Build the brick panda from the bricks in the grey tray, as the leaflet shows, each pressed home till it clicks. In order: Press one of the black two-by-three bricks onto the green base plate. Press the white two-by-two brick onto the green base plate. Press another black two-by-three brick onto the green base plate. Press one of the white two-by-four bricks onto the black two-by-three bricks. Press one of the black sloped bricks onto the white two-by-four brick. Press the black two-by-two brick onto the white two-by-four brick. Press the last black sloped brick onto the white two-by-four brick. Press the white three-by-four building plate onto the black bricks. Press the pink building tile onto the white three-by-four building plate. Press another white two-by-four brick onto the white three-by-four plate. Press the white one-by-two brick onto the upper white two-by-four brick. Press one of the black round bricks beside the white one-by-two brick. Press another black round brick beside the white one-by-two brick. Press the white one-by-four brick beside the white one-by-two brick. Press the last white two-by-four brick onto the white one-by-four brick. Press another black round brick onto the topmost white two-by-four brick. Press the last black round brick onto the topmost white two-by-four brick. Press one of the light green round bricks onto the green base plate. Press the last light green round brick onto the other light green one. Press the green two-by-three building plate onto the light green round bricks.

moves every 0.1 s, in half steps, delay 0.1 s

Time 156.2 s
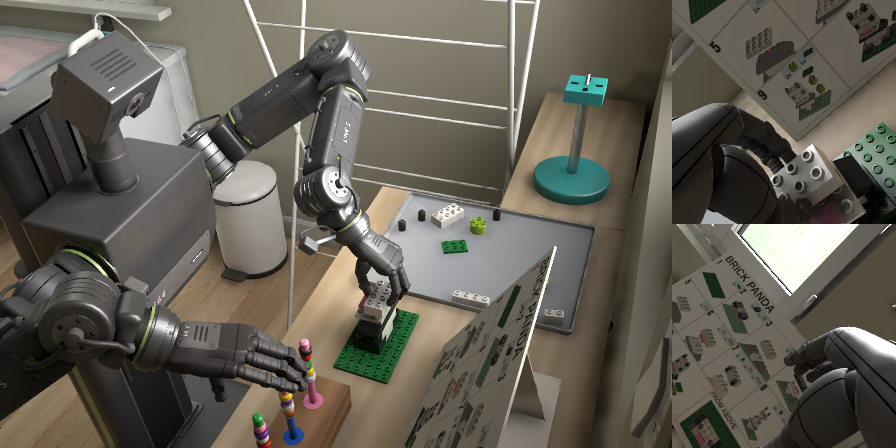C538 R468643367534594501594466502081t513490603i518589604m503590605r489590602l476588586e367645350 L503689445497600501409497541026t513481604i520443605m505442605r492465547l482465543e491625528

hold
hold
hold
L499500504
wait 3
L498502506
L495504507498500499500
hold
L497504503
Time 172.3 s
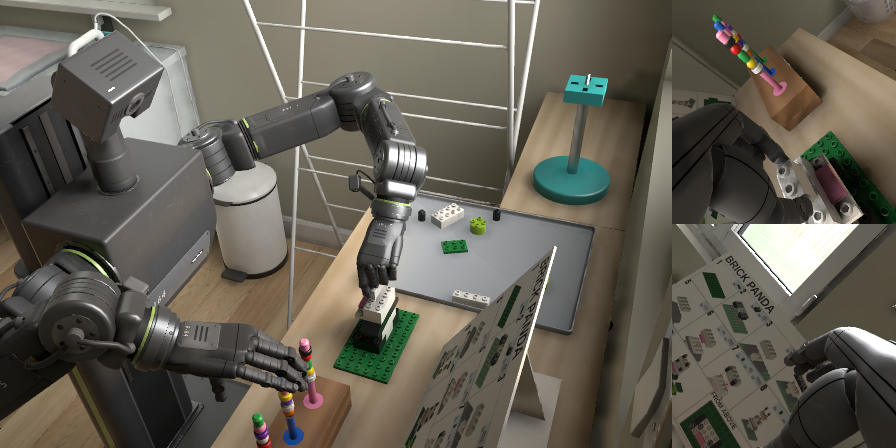C538 R468643367534594501594466502081t513490603i518589604m503590605r489590602l476588586e367645350 L501686448500600499542501591016t513480604i513441606m505462553r492465547l481465543e498650540

L499506502
L499506502
L499506502
hold
hold
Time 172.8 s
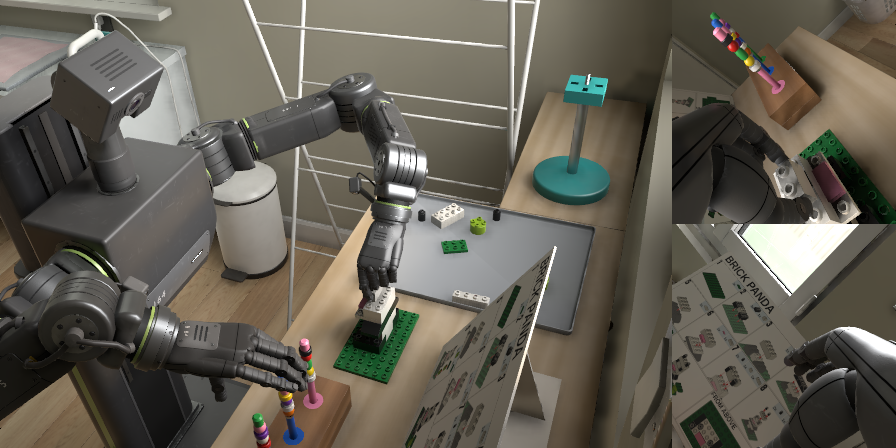C538 R468643367534594501594466502081t513490603i518589604m503590605r489590602l476588586e367645350 L501687448500600499542501591016t513480604i513441605m505462553r492465547l481465543e498650540

hold
L499506502t501485497i502516496r500499500
L497508501t502480494i503521493
L497512501t502479494i503522493
L499512502
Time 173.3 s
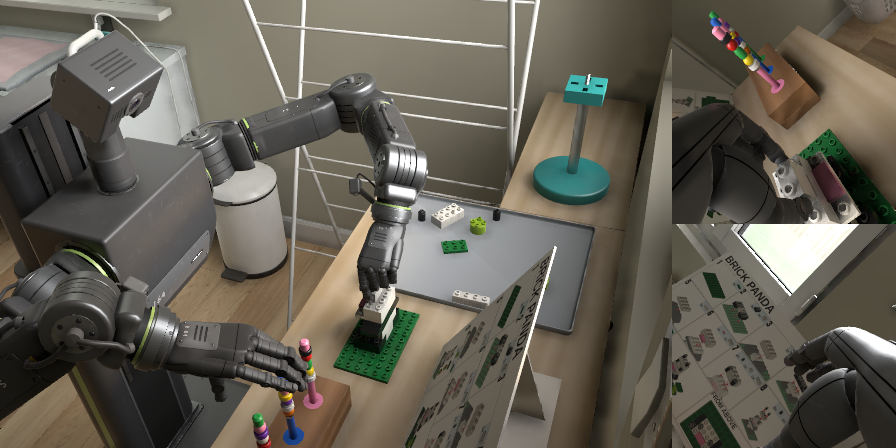C538 R468643367534594501594466502081t513490603i518589604m503590605r489590602l476588586e367645350 L501688448500600499542501591016t513480604i513442605m505462553r492464547l481465543e498651540

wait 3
L499504502t501484496i502516495
L499502502t501494499i501506499
Lt500501500i500499500
L499502502t500501500i500499500
Lt500502500i500498500
L499498502t500502500i500498500
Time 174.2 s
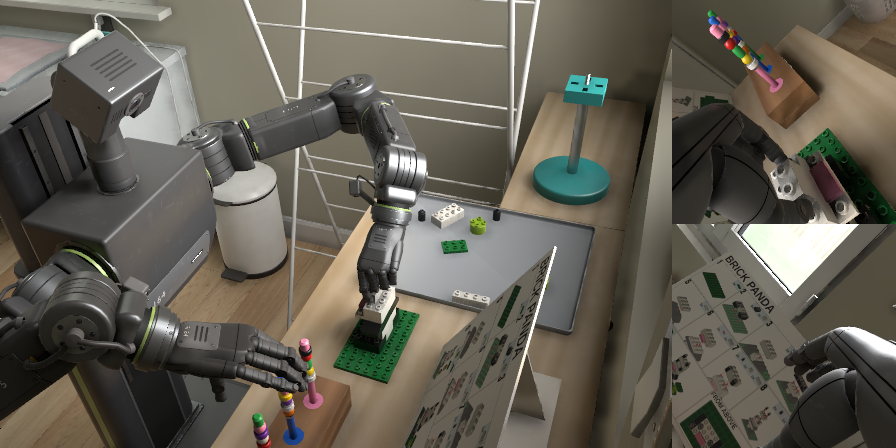C538 R468643367534594501594466502081t513490603i518589604m503590605r489590602l476588586e367645350 L501688448500600499542501591018t513482604i512440605m505462553r492464547l481465543e498651540

L499484502t500506500i500494500m500500501r500501501l500500501
L504468506498498499500t500507500i500493500m500501505r500500503l500500502
L522456529498492499500t500504500i500495500m500500505r500501503l500501503
L546456556500482500500t500501500i500499500m500500505r500501506l501502505e483484543
L570470584500472500500m500500505e476492562
L586486600500466500500r500501504l500500502e473504571
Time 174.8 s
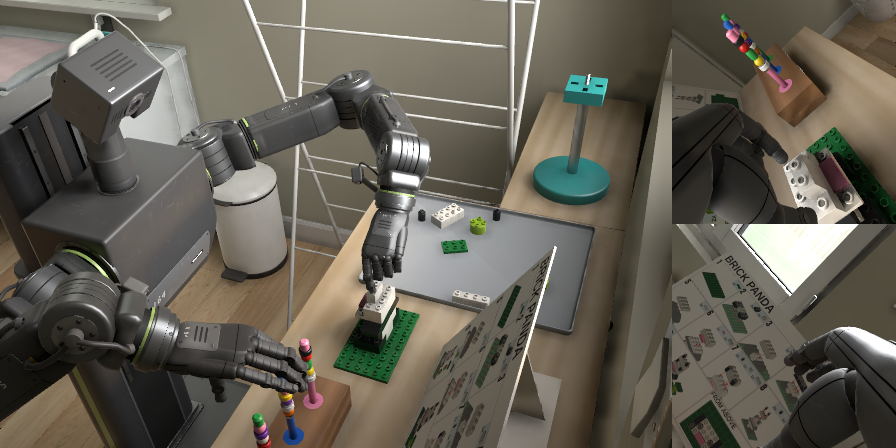C538 R468643367534594501594466502081t513490603i518589604m503590605r489590602l476588586e367645350 L504682451500600499538501592027t513488604i512433605m505463558r492465551l481466546e497649543

L592500608500462500500m500500503l500500501e471512572
L595506609502460501500r500500501l500500501e471516564
L595512609503458499500m500500501r500500501l501501502e468514561
L593516609503458499500l500500501e471514551
L593518609501458498500l500500501
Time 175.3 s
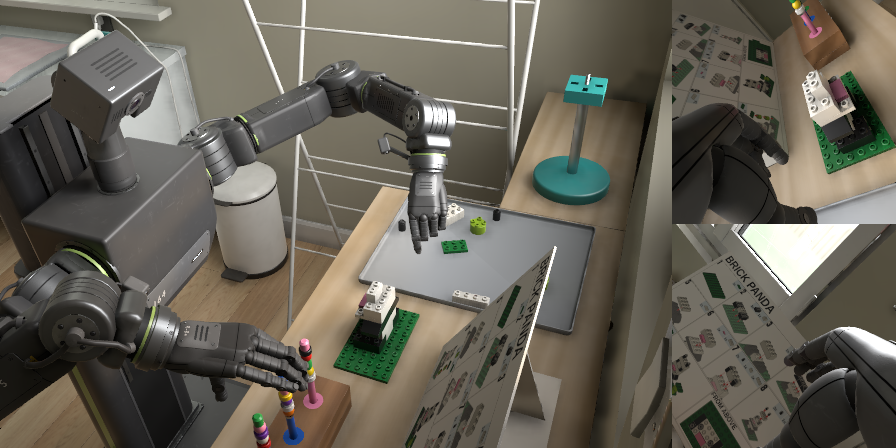C538 R468643367534594501594466502081t513490603i518589604m503590605r489590602l476588586e367645350 L524682473500600499512501599027t513488604i512434605m505463562r492466555l482467549e490651558

L593520609500458500500
L594524607502458501500
L592528606502460501500
L592532606503460499500
L591536604501458498500e495510509
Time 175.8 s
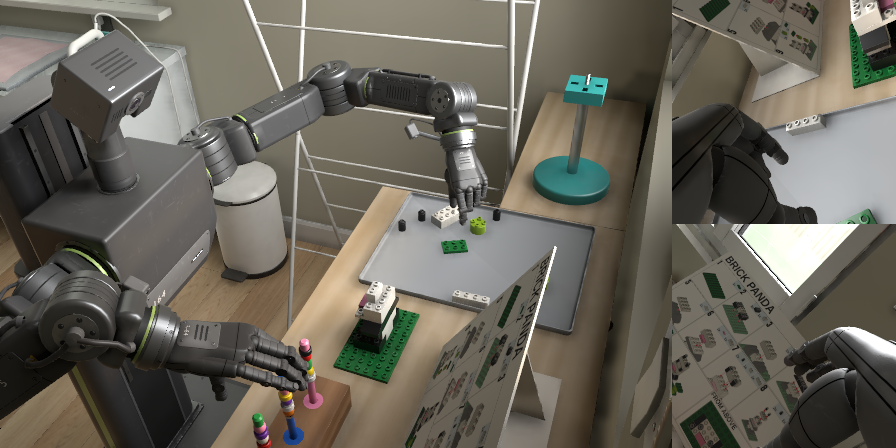C538 R468643367534594501594466502081t513490603i518589604m503590605r489590602l476588586e367645350 L542686494500600499484501599026t513488604i512434605m505463562r492466555l482467550e486655566

L589544603501458498500e502508501
L585550597501460498500
L571556582503466499500
L555558561503474499500
L532552535
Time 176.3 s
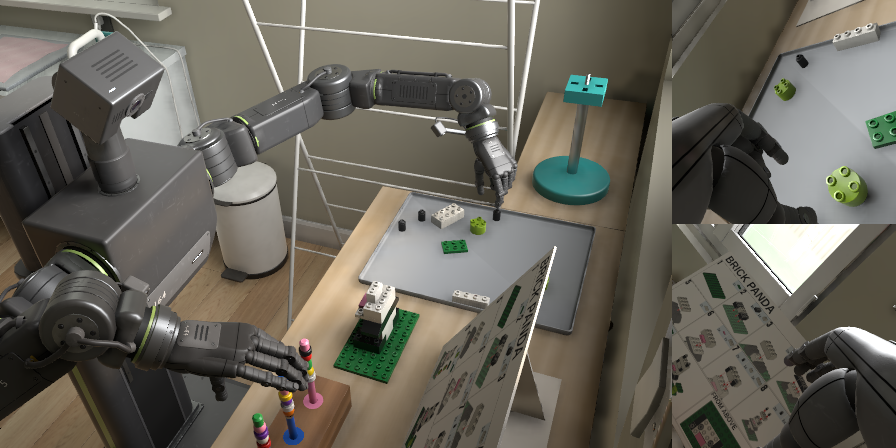C538 R468643367534594501594466502081t513490603i518589604m503590605r489590602l476588586e367646350 L562696517499600499454500589026t513488604i512434605m505463562r492466555l482467550e485658567

L516542516
L505524504501498498500
hold
L498502499
hold
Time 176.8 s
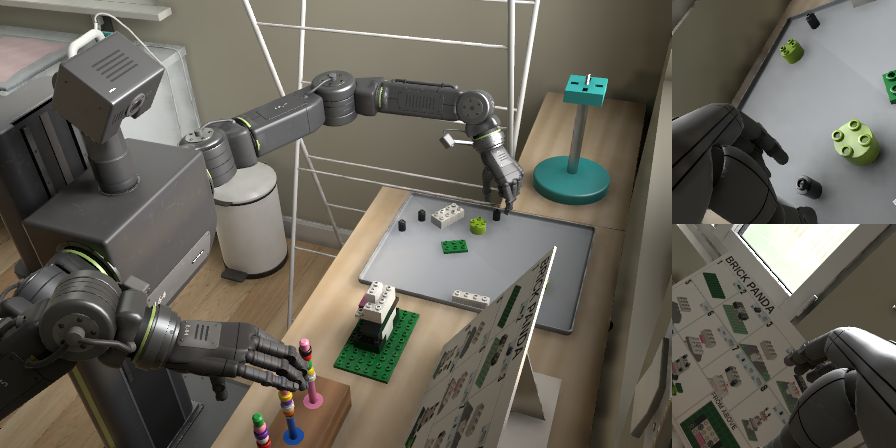C538 R468643367534594501594466502081t513490603i518589604m503590605r489590602l476588586e367646350 L567704522500600500448500585026t513488604i512434605m505463562r492466555l482467550e486660565

hold
hold
hold
L498498499
L497498497
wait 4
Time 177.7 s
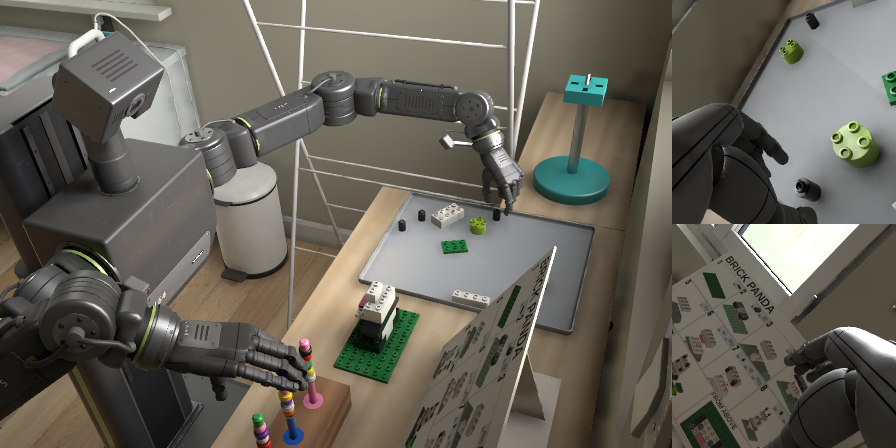C538 R468643367534594501594466502081t513490603i518589604m503590605r489590602l476588586e367646350 L567704521500600500448500585026t513488604i512434605m505463562r492466555l482467550e486660566

L498508499t500495500i500505500
L500518500
L500524500t500495500i500505500
L497524501t500496500i500505500
L497514501t500496500i500505500
Lt500496500i500505500
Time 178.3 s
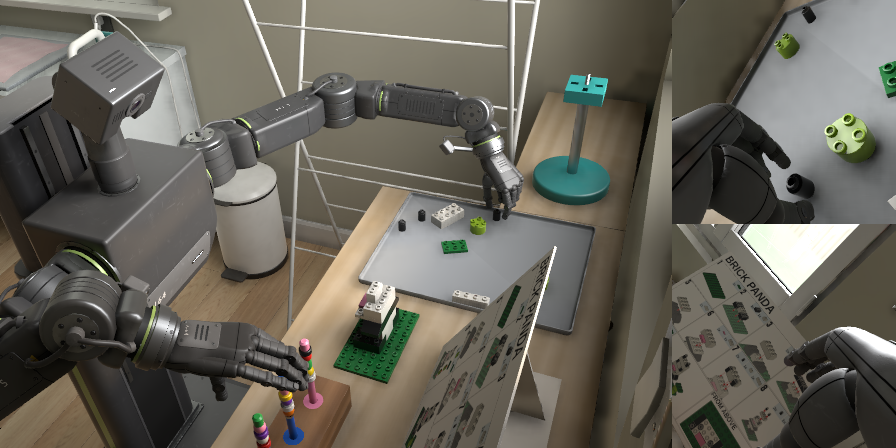C538 R468643367534594501594466502081t513490603i518589604m503590605r489590602l476588586e367646350 L567708521500600500448500585019t513482604i512439605m505463562r492466555l482467550e487662565

L498500499t500496500i500506500
Lt500496500i501506500
Lt500496500i501506500
Lt500496500i501506500
Lt500496500i501506500
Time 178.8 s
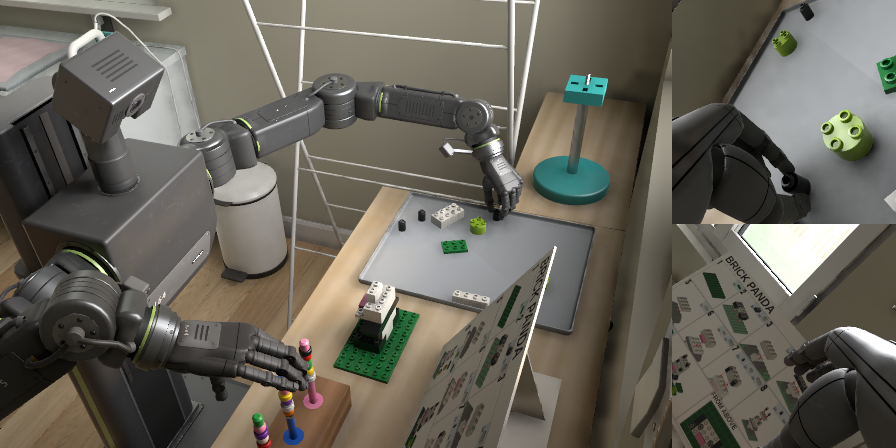C538 R468643367534594501594466502081t513490603i518589604m503590605r489590602l476588586e367646350 L567709521500600500448500585009t513477605i513448606m505463562r492466555l482467550e487662565

L497496501t500499500i500503500
L497486501t500495499i500505498m500500499l501500499
L497472501t501490497i501509496m500500497r500500497l501500498
L498456499
L500450500t501489497i502510497m500500497l500500498
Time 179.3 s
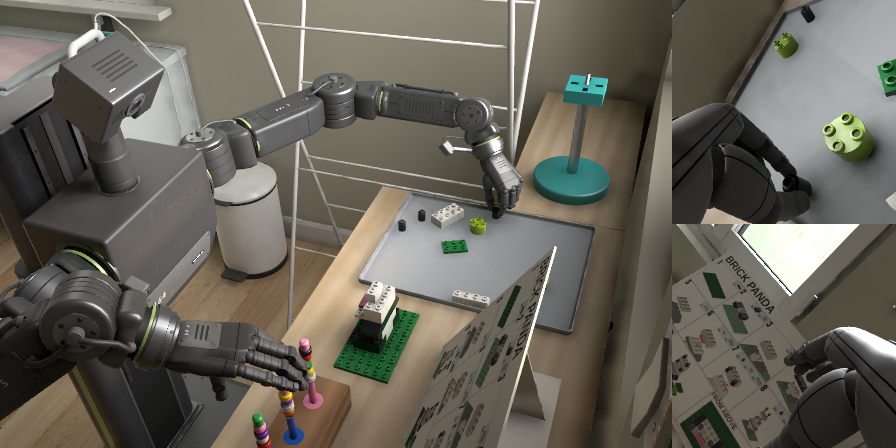C538 R468643367534594501594466502081t513490603i518589604m503590605r489590602l476588586e367646350 L567708521500600500448500585006t513476605i513451606m505463562r492466555l482467550e486662566

L498462499m500500497r500500498l500500498
Lr500500498
Lm500500497r500500498l500500498
hold
Lm500500498r500500498l500499498
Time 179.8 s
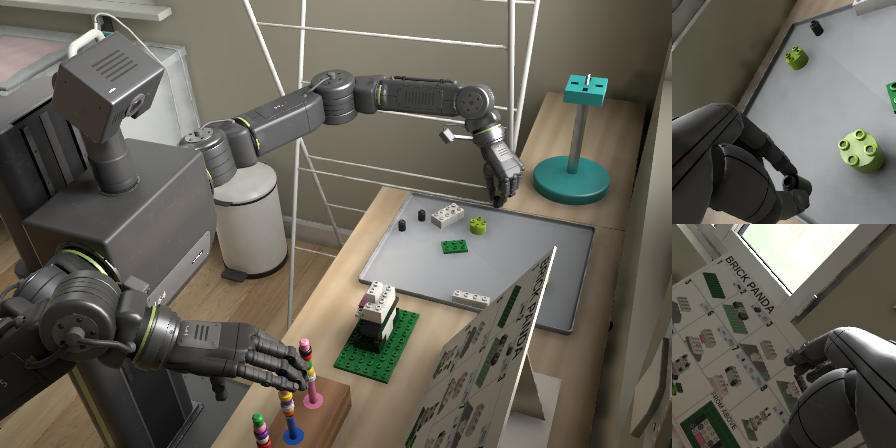C538 R468643367534594501594466502081t513490603i518589604m503590605r489590602l476588586e367646350 L567701521500600500448500585005t513474604i514451606m505463557r492466551l482467546e486660565

L498496499m500500498r500500498
L496484499
L492466493500498500500m500500498r500499498l500499498e500484500
L478444478500494500500e490476509
L462430457500488500500e484470516
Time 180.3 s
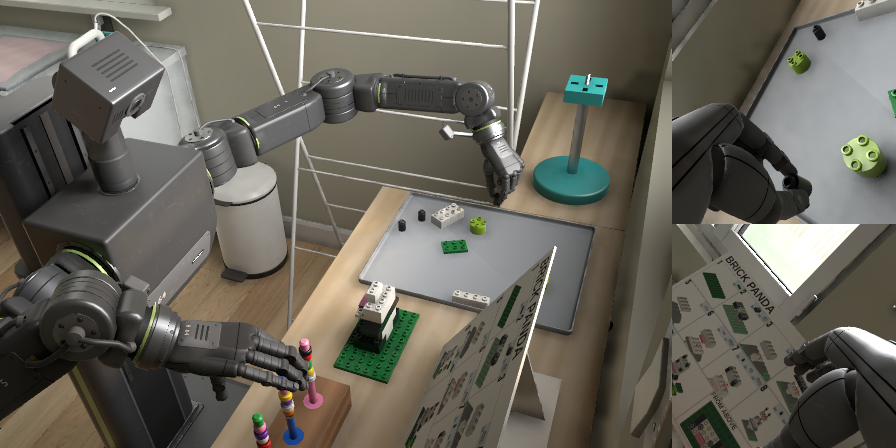C538 R468643367534594501594466502081t513490603i518589604m503590605r489590602l476588586e367646350 L566698520500600500447500585005t513474604i514451606m506463554r492466548l482465544e486659566

L442428435500482500500
L428432420500480500500m500499499r499499499
L420442408500478500500
L415450405498478499500
L414458400498478499500
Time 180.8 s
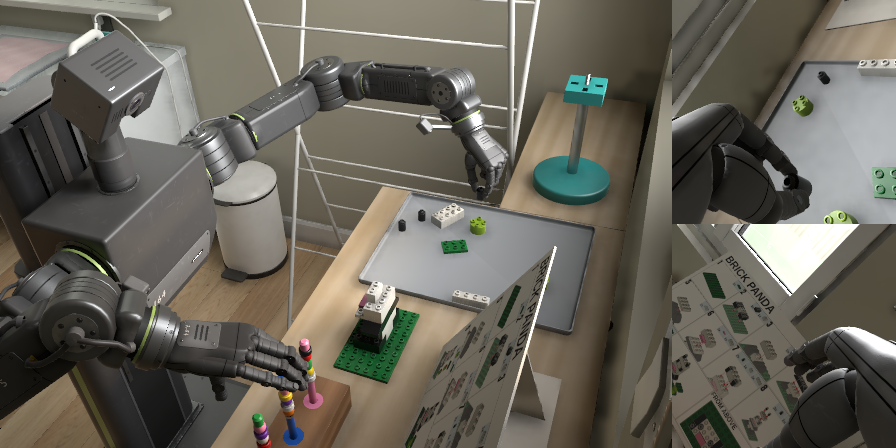C538 R468643367534594501594466502081t513490603i518589604m503590605r489590602l476588586e367645350 L553684505500600501436500577005t513474604i514451606m506462553r491465547l482465543e483653569

L412464399498480499500e504472489
L410470399499480502500
L410474399499480502500
L410478399499478502500
L410482399498478499500
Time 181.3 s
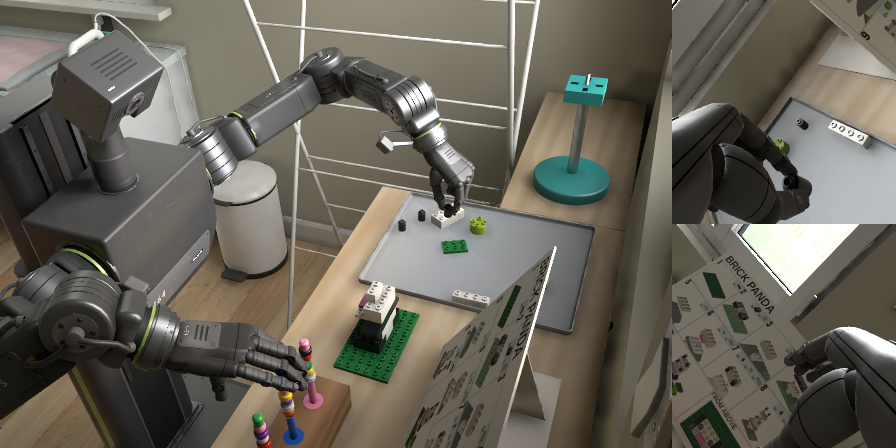C538 R468643367534594501594466502081t513490603i518589604m503590605r489590602l476588586e367645350 L535677484501600501425500566006t513474604i514451606m506462552r491465547l482465543e484648566

L411484397498478499500e527450433
L409486396497478501500e521430422
L409490396497478501500e510406410
L408494398499478502500e499396398
L412500401500480500500e488394388
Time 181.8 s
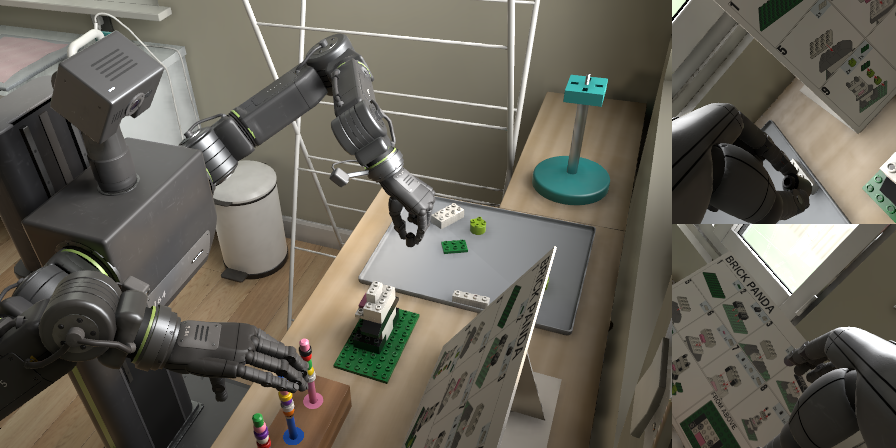C538 R468643367534594501594466502081t513490603i518589604m503590605r489590602l476588586e367645350 L516674461501600500416501554006t513474604i514451606m506462552r491465547l482465543e489636552

L415504405500480500500e484408382
L425512417498484499500e481428392
L441520433498488499500e480444406
L463526460e486468438
L481528483e495488465
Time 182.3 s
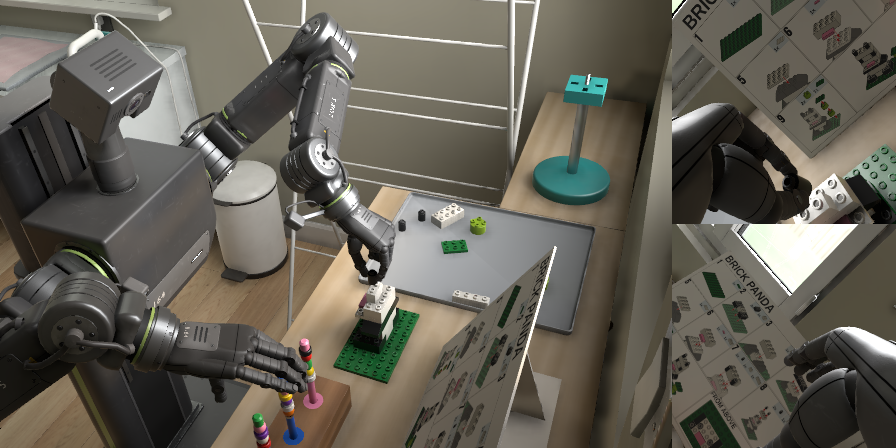C538 R468643367534594501594466502081t513490603i518589604m503590605r489590602l476588586e367645350 L500677443501600500410501543006t513474604i514451606m506462552r491465547l482465543e486617529

L492522497
L497516501
L499508502
Lt502490498r500499500
hold
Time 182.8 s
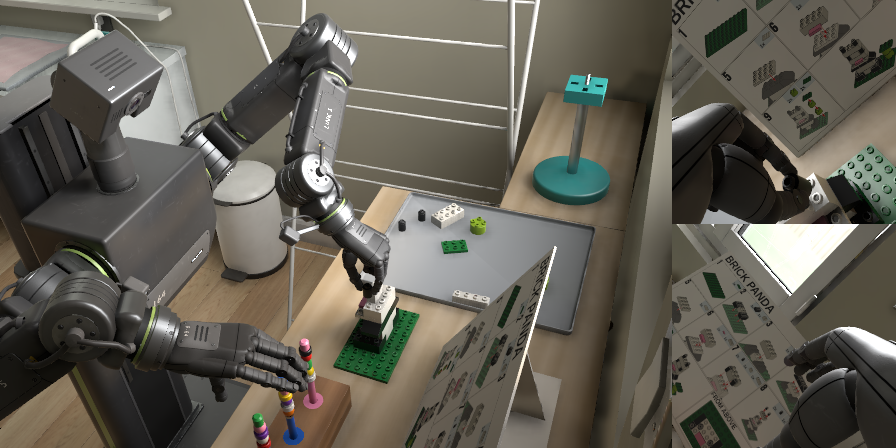C538 R468643367534594501594466502081t513490603i518589604m503590605r489590602l476588586e367645350 L499681441501600500409501542006t513474604i514451606m506462552r491465547l482465543e485616524

hold
hold
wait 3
L501500504
hold
hold
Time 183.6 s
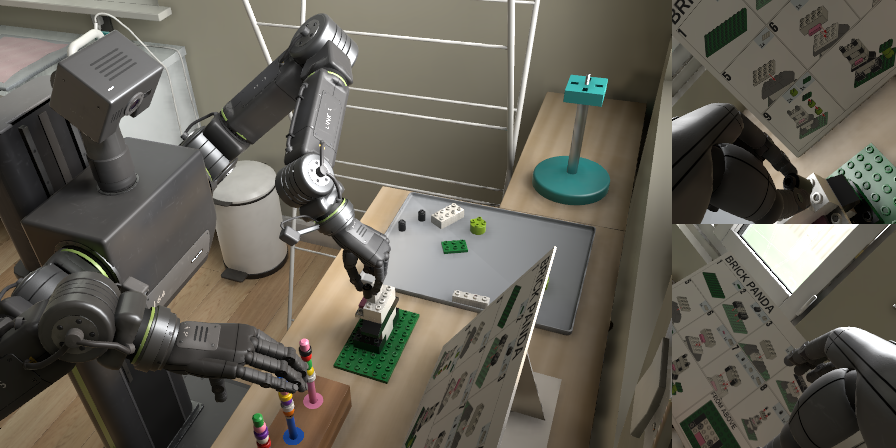C538 R468643367534594501594466502081t513490603i518589604m503590605r489590602l476588586e367645350 L499681441501600500409501542005t514474605i514451606m506462552r491464547l482465543e485616525

L499498504
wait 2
L499510502501500503500
L499522504
L501528504
L500524506
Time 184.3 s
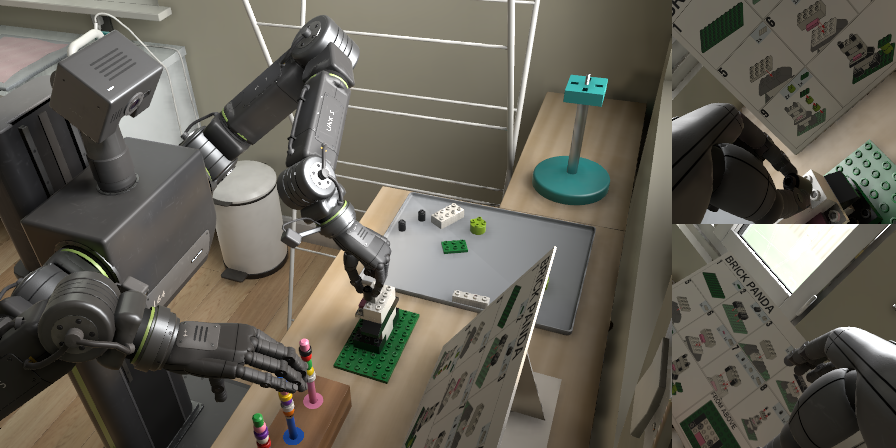C538 R468643367534594501594466502081t513490603i518589604m503590605r489590602l476588586e367645350 L499682442500600500409500542005t514474605i514451606m506462552r491464547l482465543e486616525

L501516504
L499510504
L499506504
L499506502
L499506502
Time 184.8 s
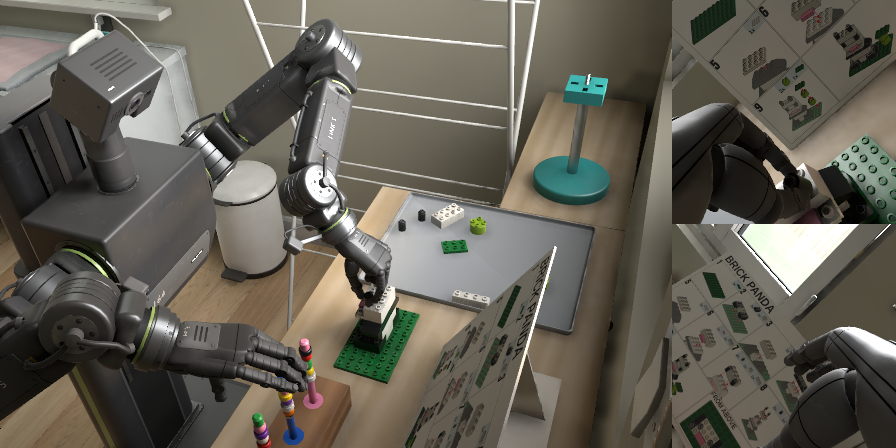C538 R468643367534594501594466502081t513490603i518589604m503590605r489590602l476588586e367645350 L499686442500600501409500542005t514474605i514451606m506462552r491464547l482465543e487618524

L499506502
hold
hold
hold
Lt500495499i500505499
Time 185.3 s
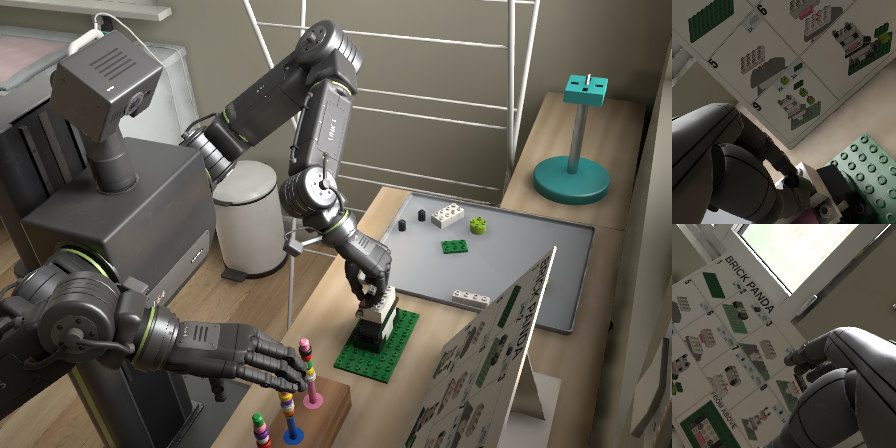C538 R468643367534594501594466502081t513490603i518589604m503590605r489590602l476588586e367645350 L499687442500600501409500542005t514474605i514451606m506462552r491464547l482465543e487618524

Lt500499500i500501500
Lt500501500i500499500
Lt500502500i500499500
Lt500502500i500498500
Lt500503500i500497500
